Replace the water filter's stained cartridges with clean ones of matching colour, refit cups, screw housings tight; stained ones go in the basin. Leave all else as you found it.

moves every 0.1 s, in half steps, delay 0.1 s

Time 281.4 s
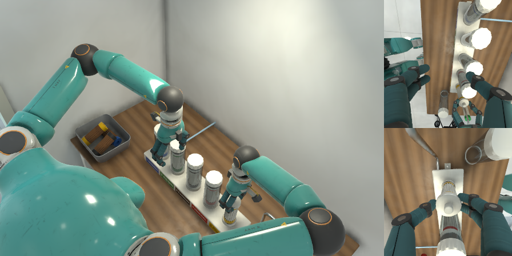C547 R546739389499600500426500433039t500472645i512526645m488528646e572654324 L494709413500600500574500567070t500544646i512457647m488457646e430650453

R500504497t500512497i500491498m500489498
R502502499500498500500t500499500i500501500m500501500
R500498500t500498500i500502500m500502500
R500486500t500497500i500502500m500503500
R500472500t500497500i500503500m500503500
R496456498t500494500i500507500m500506500
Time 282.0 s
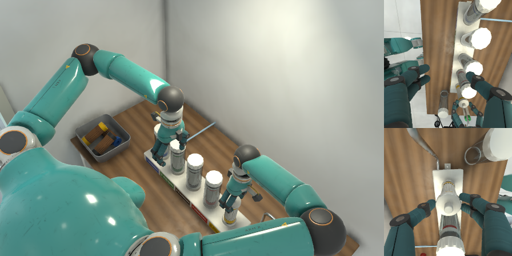C547 R546737388499600500426499432046t500468645i512529646m488532646e572653323 L494709413500600500574500567070t500544646i512457647m488457646e430650453

R490452493t500495500i500506501m500504500
R473468480
R459488471499502498500i500502501
R464506475
R478516484
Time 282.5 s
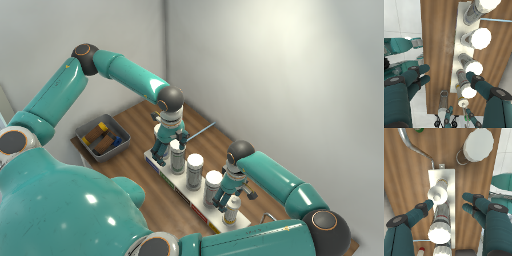C547 R540729384500600500426500433056t500463645i512536647m488536646e571649320 L494709413500600500574500567070t500544646i512457647m488457646e430650453

R491520494
R497518500m500500501
R500518500
R499522498t500499501e501504504
R500522497
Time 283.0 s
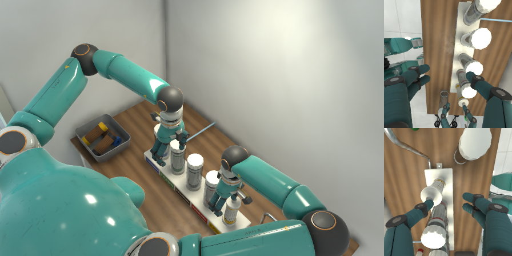C547 R538732383501600501426502433055t500464644i512536647m488536647e572650320 L494709413500600500574500567070t500544646i512457647m488457646e430650453

R500524497
hold
R500524497495500506500t500498503
hold
Rt500497503
R499522496t500492503i500504500m500504500
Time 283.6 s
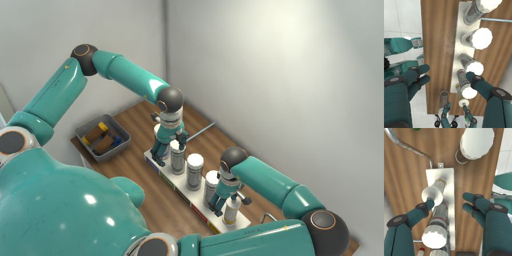C547 R538732383503600503425504434054t500465645i512536647m488536647e571650320 L493709413500600500574500567070t500544646i512457647m488457646e430650453

R498510494t500485502i500509500m500509500
R500496490t500483502m500508500
R507482480t500485500
R513470463t500492499
R518476437t500502499
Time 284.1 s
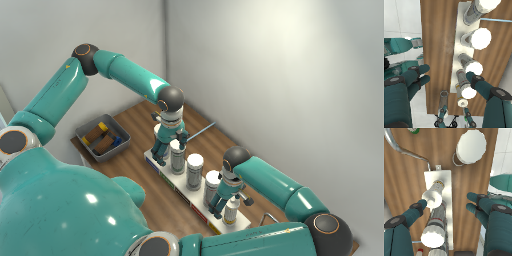C547 R539730380500600501426501433078t500448647i512544647m488544647e571649318 L494709414500600500574500567070t500544646i512457647m488457646e430650453

R521492415t500506499
R527502408t500507499
R525504412
R517504435t500502500
R510504460
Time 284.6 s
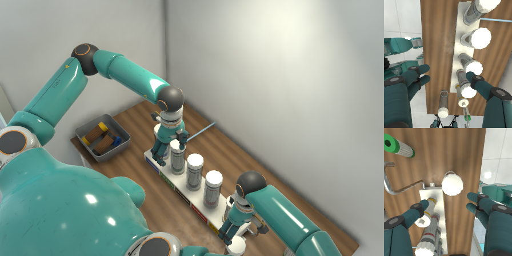C547 R544728358499600501425500433073t500454645i512544647m488544647e569647292 L494709413500600500574500567070t500544646i512457647m488457646e430649453

R506502481
hold
hold
hold
R500516500
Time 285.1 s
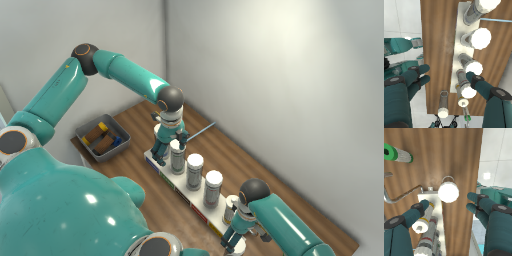C547 R545728354499600500426500433073t500454646i512544647m488544647e567647286 L494709413500600500574500567070t500544646i512457647m488457646e430649453

R498534501499500498500
R500554503
R498564504e513516528
R498554501
R500534500
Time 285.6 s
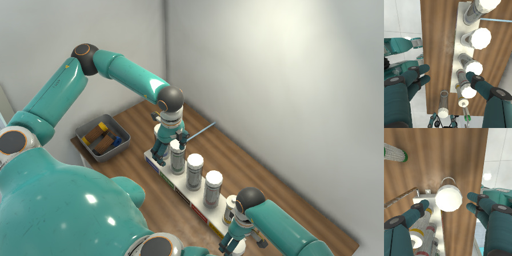C547 R545740354500600500426500433073t500454646i512544647m488544647e569650291 L494709413500600500574500567070t500544646i512457647m488457646e430649453

R499518498
hold
R500500500
hold
Ri500499500m500499500
Rt500509500i500491500m500491500
Rt500512500i500488500m500488500
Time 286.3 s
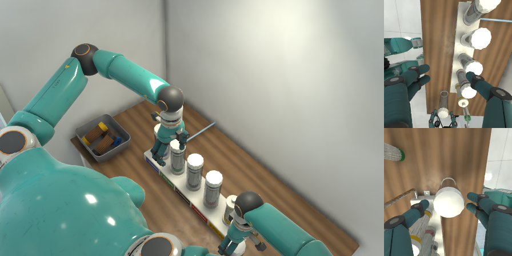C547 R545743354500600500426500433072t500455646i512544647m488544647e570652292 L494709413500600500574500567070t500544646i512457647m488457646e430649453

Rt500512500i500488500m500488500
Rt500504500i500498500m500498500
Rt500512497i500491498m500490498
Rt500529490i500478494m500478494
Rt500543480i500465488m500465488
Rt500543479i500465488m500465487
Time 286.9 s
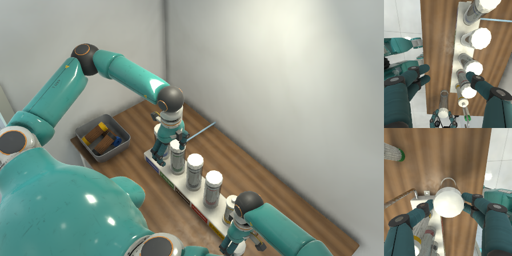C547 R545743354500600500426500433049t500467645i512533646m488533647e570652292 L494709413500600500574500567070t500544646i512457647m488457646e430649453

R500492500t500543479i500463487m500463486
R501478502t500542480i500464487m500464487
R501468504500476500500t500541481
R499460506500440500500t500540481i500465488m500465487
R500456507499414498500
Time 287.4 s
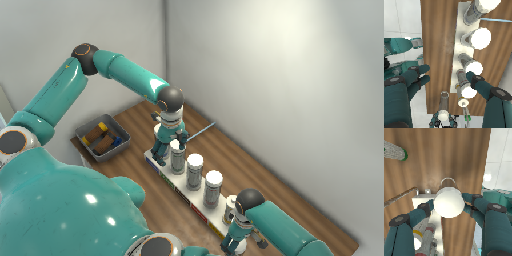C547 R545739355500600500431500428047t500469644i512533646m488532646e570650291 L494709413500600500574500567070t500544646i512457647m488457646e430649453

R501456512500402500500
R504456515500396500500t500539482m500465488e496482501
R505456516500394500500e495480504
R503456518500394500500
R503456518500394500500i500466489m500466488
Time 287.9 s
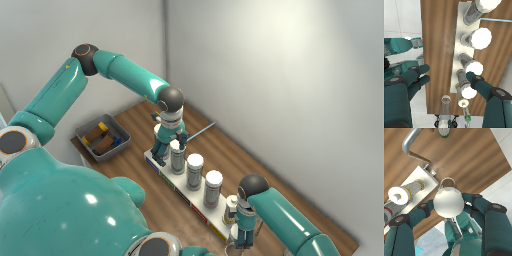C547 R546727358500600500514500401047t500469644i512533646m488532646e568646291 L494709413500600500574500567070t500544646i512457647m488457646e430650453

R503460518499394498500t500539483
R503456520502392499500
R503456520500392500500
R504456519500394500500e498484511
R504456519500394500500
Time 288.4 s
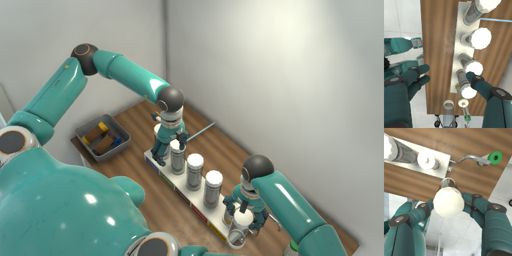C547 R547715363500600500592500460047t500469644i512533646m488532646e568644293 L494709413500600500574500567070t500544646i512457647m488457646e430649453

R503456518500394500500
R503456518500394500500
R504458519502394499500
R503458520500394497500e499486518
R503458520499394498500
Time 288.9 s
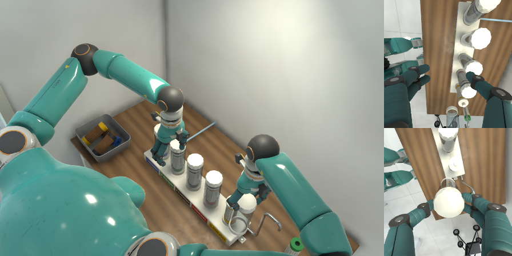C547 R548703368500600501583500556047t500469644i512533646m488532646e568641296 L494709413500600500574500567070t500544646i512457647m488457646e430649453

R504460522500398500500
R504466522500406500500
R504474522500424500500
R503488518500450500500
R502496509500472500500
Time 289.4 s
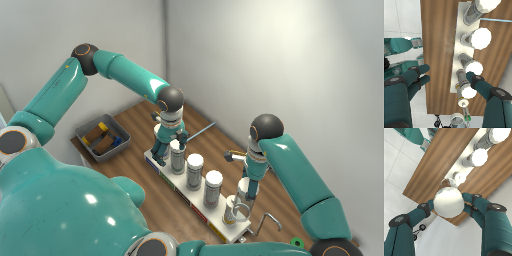C547 R549693374499600500509500600047t500469644i512533646m488532646e568640302 L494709413500600500574500567070t500544646i512457647m488457646e430649453

hold
hold
R500500503
R497500512
R493502525502500499500
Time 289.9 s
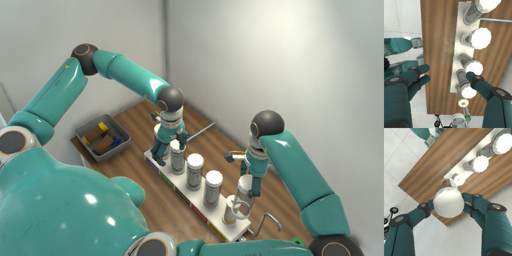C547 R549693376499600500497500600047t500469644i512533646m488532646e569640304 L494709413500600500574500567070t500544646i512457647m488457646e430649453

R487506542e499494543
R485510554502500499500e498492554
R486520545e500502547
R491532529502500499500
R497530512
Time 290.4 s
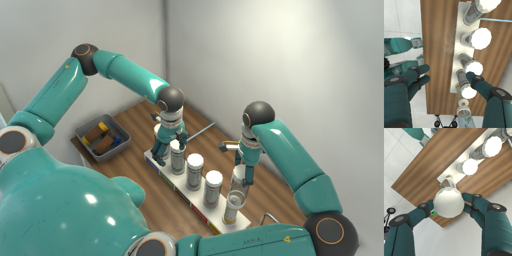C547 R546695386500600501497499600047t500469644i512533646m488532646e569640315 L494709413500600500574500567070t500544646i512457647m488457646e430650453

R500522503
R500518500
R500514500
Rt500538484
R500502500
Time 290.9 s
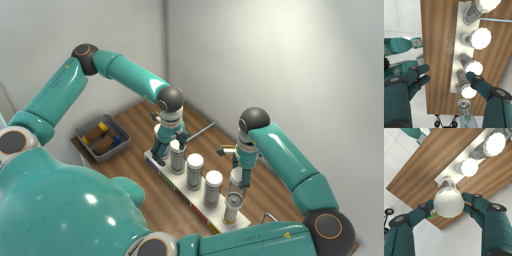C547 R546702388501600501497499600047t500469644i512533646m488532646e570642317 L494709413500600500574500567070t500544646i512457647m488457646e430650453

hold
hold
R500512500
R500528500
R500548500
R500560500
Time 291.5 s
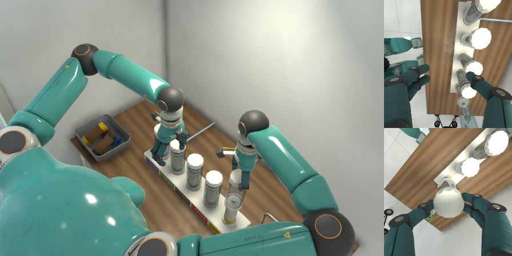C547 R546705388500600501497499600047t500469644i512533646m488532646e570644317 L494709413500600500574500567070t500544646i512457647m488457646e430650453

R500568500
R500566500e505522506
R500562500e503520508
R500554500e503520508
R500542500
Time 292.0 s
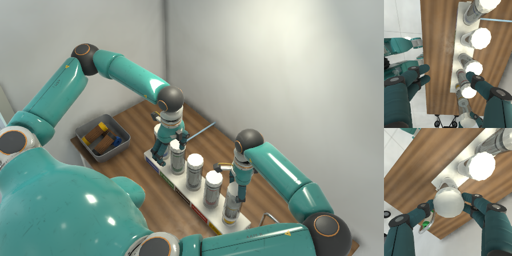C547 R546722388501600501496499600047t500469644i512533646m488532646e572650319 L494709413500600500574500567070t500544646i512457647m488457646e430649453

R500526500
R500516500
R500512500
hold
hold
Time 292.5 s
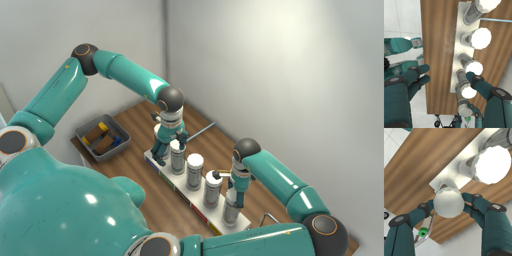C547 R546730388501600501496499600047t500469644i512533646m488532646e572654320 L494709413500600500574500567070t500544646i512457647m488457646e430649453

hold
R499504498500512500500
R499502498500526500500
R500502500500546500500
R500502500501564502500
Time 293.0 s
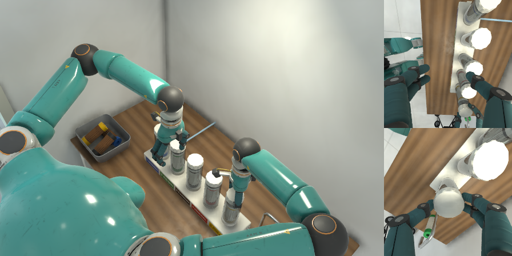C547 R546730388501600501510499599047t500469644i512533646m488532646e572654320 L494709413500600500574500567070t500544646i512457647m488457646e430650453

R500502500501586502500
R500502500500604500500e498492504
R500502500500610500500
R503502500500612500500
R503502500500612500500
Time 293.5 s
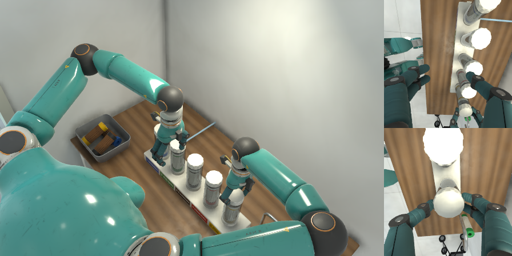C547 R545730388501600500583499555047t500468644i512532646m488532646e572653321 L494709413500600500574500567070t500544646i512457647m488457646e430649453

R503502500500612500500e498494504
R503502500500612500500
R504502499500612500500t500537485i500468489m500468489
R504502499500612500500e500494503
R503502498498612501500
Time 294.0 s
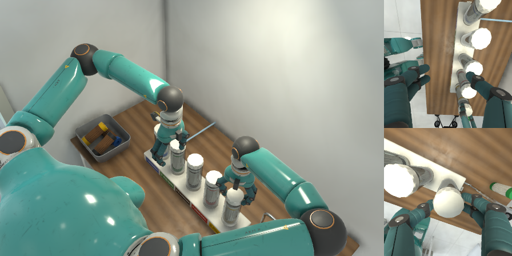C547 R545730389501600499589499455047t500468645i512532646m488532646e572652322 L494709413500600500574500567070t500544646i512457647m488457646e430649453

R503502498498612501500
R503502498500612500500
R503502498500610500500e497492500
R503502498498610501500
R503502498498612501500
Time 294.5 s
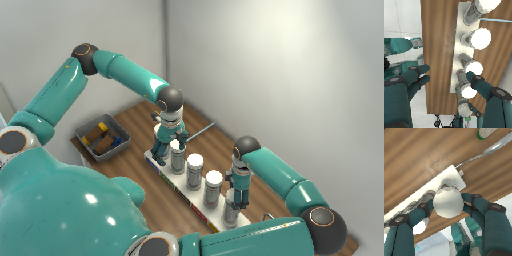C547 R545730389500600499506499400047t500468645i512532646m488532646e571651323 L494709413500600500574500567070t500544646i512457647m488457646e430650453

R502502496500612500500
R500502497500612500500e499492496
R500502497500612503500
R500502497500612503500
R500502497498610501500e498492501
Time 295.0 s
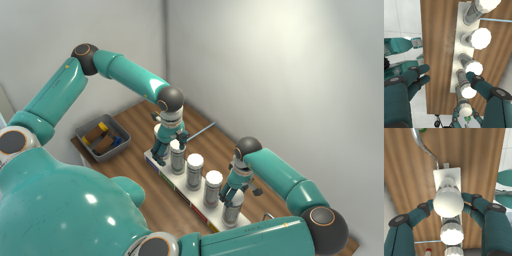C547 R546730389498600500416499445047t500468645i512532646m488532646e571650322 L494709413500600500574500567070t500544646i512457647m488457646e430649453

R499502498498610501500
R499502498498612501500
R499502498501610502500
R498502501501608502500e497492502
R498502501500594503500
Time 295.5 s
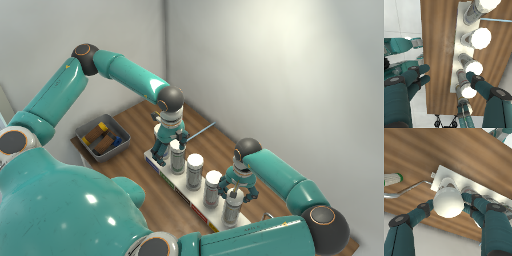C547 R546730389500600501411499545047t500468645i512532646m488532646e571648322 L494709413500600500574500567070t500544646i512457647m488457646e430650453

R498502501500570503500
R498502501501540502500
hold
hold
hold
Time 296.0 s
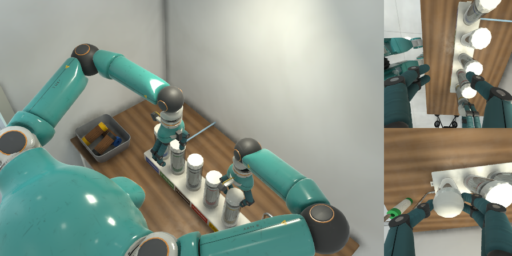C547 R546730388500600501439499579047t500468645i512532646m488532646e570647322 L494709413500600500574500567070t500544646i512457647m488457646e430650453

R500502503500496500500t500520495i500483496m500483496
R501502502499494498500t500501500i500499500m500499500
R501500502499492498500t500499500i500501500m500501500
R503500500500484500500t500498500i500503500m500503500
R503500500500460500500t500497500i500503500m500504500
R502500499500436500500t500493500i500507500m500508500
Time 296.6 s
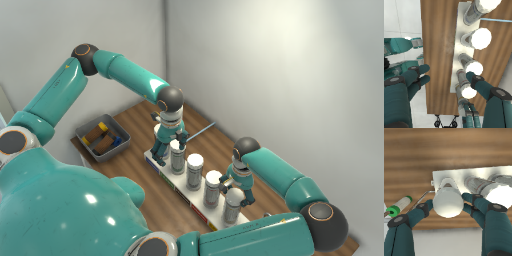C547 R546730389501600500433500575052t500465645i512534646m488534647e570647323 L494709413500600500574500567070t500544646i512457647m488457646e430650453

R499500498500410500500t500493500i500507500e500502497
R500500500500394500500i500505500
R498500501502388499500i500502500m500502500
R498502501502384499500e502504499
R500500500500384500500t500500501
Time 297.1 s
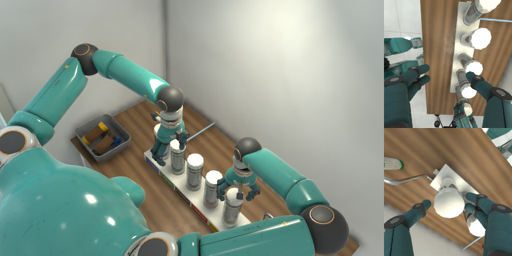C547 R546730389500600501400500499066t500458645i512541646m488541647e571649322 L494709413500600500574500567070t500544646i512457647m488457646e430649453

R500500500500386500500
R500500500500384500500
R501500502500384497500e500502500
R500500500500386497500
R500500500500384500500
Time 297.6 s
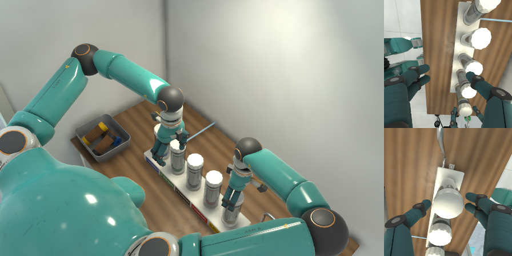C547 R546731389500600500455500411066t500458646i512541646m488541647e571650322 L494709413500600500574500567070t500544646i512457647m488457646e430649453

R500502500500384500500e501504502
R500500500500386500500
R500500500500386500500
R498500501502384499500
R498500501502384499500e500502500
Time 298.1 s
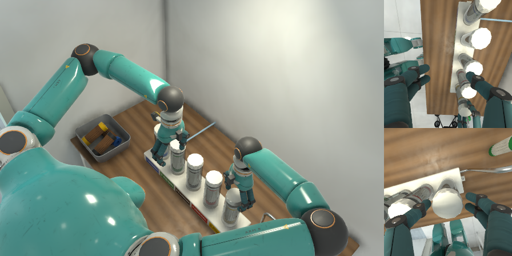C547 R546730389499600499558500419066t500458646i512541646m488541647e572652322 L494709413500600500574500567070t500544646i512457647m488457646e430650453

R500500500500384500500
R500500500500386500500
R499502498499386498500e501502502
R500500500502384499500
R500498500502384499500
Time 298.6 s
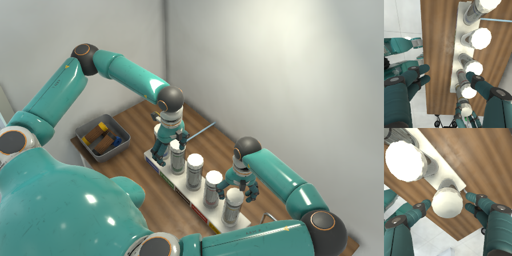C547 R546731389500600499599500514066t500458646i512541646m488541647e572653322 L494709413500600500574500567070t500544646i512457647m488457646e430650453

R500500500500386500500
R500500500499384498500e500500500
R500500500500384500500
R500500500500388500500
R500502500500404500500
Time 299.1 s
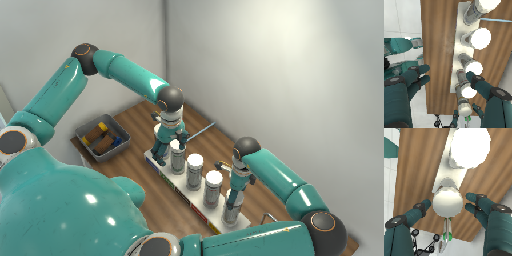C547 R546730389500600500533500594066t500458646i512541646m488541647e572654322 L494709413500600500574500567070t500544646i512457647m488457646e430649453

R500500500502426499500e500498500
R500500500502458499500
hold
hold
R500500500
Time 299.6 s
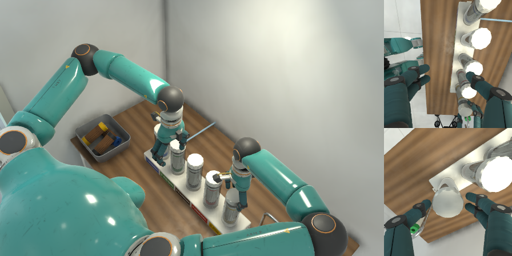C547 R546730389501600501478500597066t500458646i512541646m488541647e572654321 L494709413500600500574500567070t500544646i512457647m488457646e430650453

Rt500504500i500496500m500496500
R500500500498502501500t500512500i500488500m500488500
R500498500i500488500m500488500
R500498500498504501500t500504499i500497500m500497500
R498498501498506501500t500518494i500488497m500488497
R498498501500512500500t500535486i500475493m500475492
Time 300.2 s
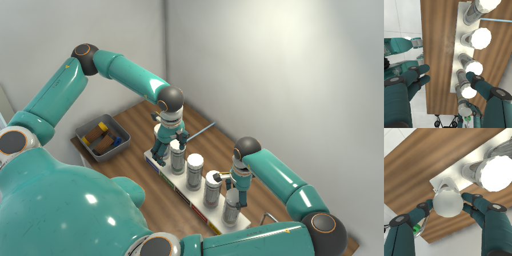C547 R546730389500600499480500598052t500465646i512534647m488533647e572654321 L494709413500600500574500567070t500544646i512457647m488457646e430650453

R500498500500522500500t500544478i500466488m500466487
R498498501500542500500t500543479m500467488
R498498501500564500500t500544478i500464487m500465487
R498498501500586500500t500543480m500465488
R500498503500604500500i500465488e497490500
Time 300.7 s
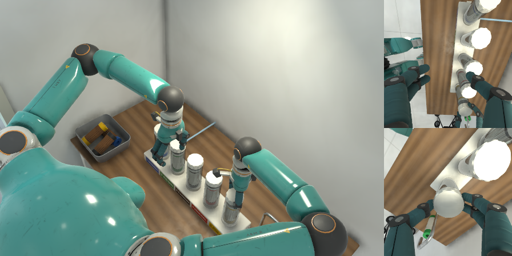C547 R546731388500600499512501599047t500468644i512533646m488532646e572654321 L494709413500600500574500567070t500544646i512457647m488457646e430650453

R500498503500612500500t500542480m500466488
R501498502500614500500
R501498502501616502500t500541481i500466489m500467489
R501498502501616502500e498492501
R501498502498616501500
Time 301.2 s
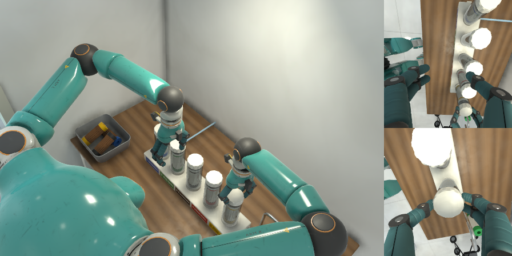C547 R545731388500600500591500540047t500468645i512532646m488531646e572653321 L494709413500600500574500567070t500544646i512457647m488457646e430649453

R503498500498614501500
R503498500501614502500
R503498500501616502500t500541482i500467489m500468489e499490498
R504498499500616503500
R504498499498614501500
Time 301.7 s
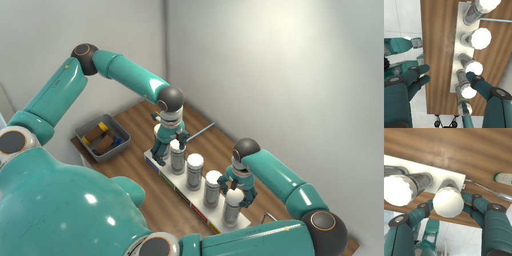C547 R545731389500600501578500438047t500468645i512532646m488531646e572652322 L494709413500600500574500567070t500544646i512457647m488457646e430650453

R503498498500614500500
R503498498501616502500e498490497
R503498498501616502500
R503498498500614500500
R502498496500616500500
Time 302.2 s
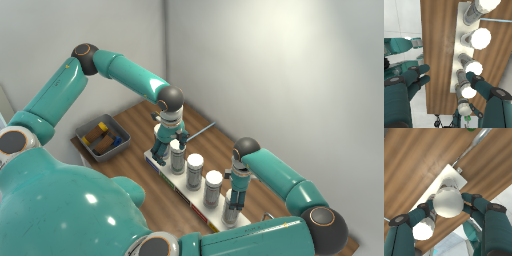C547 R545731389500600500482500402047t500468645i512532646m488531646e571650322 L494709414500600500574500567070t500544646i512457647m488457646e430649453

R502498496500616500500e498490497
R502498496500616500500
R502498496500614500500
R501498494500614500500
R499498496500614500500e499490498
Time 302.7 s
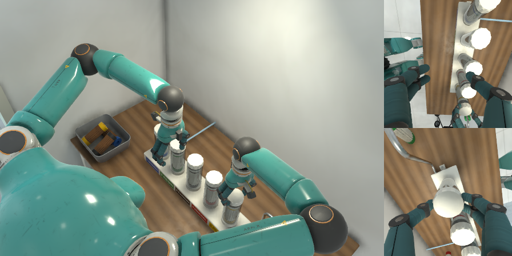C547 R546731389500600500405500470047t500468645i512532646m488531646e571649323 L494709413500600500574500567070t500544646i512457647m488457646e430649453

R499498496500616500500
R499498496500612500500
R499498496500596500500
R500498497498574501500e497490502
R499498498498542501500
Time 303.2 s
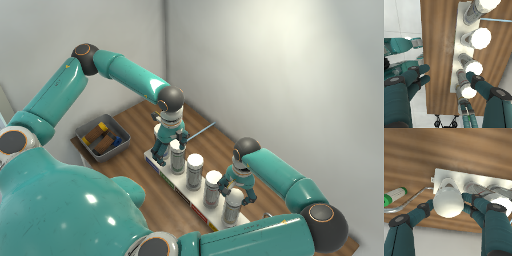C547 R546731389500600500425500566047t500468645i512532646m488531646e571648323 L494709413500600500574500567070t500544646i512457647m488457646e430649453

Rt500540482
hold
hold
R499498498500498500500t500522494i500483496m500483496
R499498498500496500500t500500501i500499500m500499500
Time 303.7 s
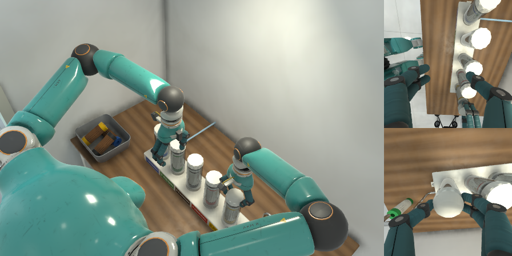C547 R546731389500600499438500579047t500468645i512532646m488531646e570647323 L494709413500600500574500567070t500544646i512457647m488457646e430649453

R500500500500492500500t500499500i500501500m500501500
R498500501500484500500t500498500i500502500m500502500
R500500500500462500500t500497499i500503500m500503500
R500500500502436499500t500493500i500507500m500507500
R500500500502412499500t500493500i500506500m500507500
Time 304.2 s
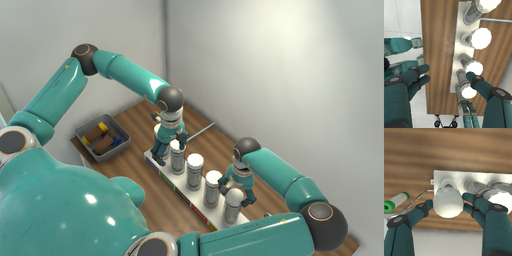C547 R546731389500600499422500563054t500464645i512535646m488535646e570647323 L494709413500600500574500567070t500544646i512457647m488457646e430650453

R500500500499394498500
R500500500499386498500t500498500e500500500
R500500500502384499500
R500500500502384499500
R500502500500386500500
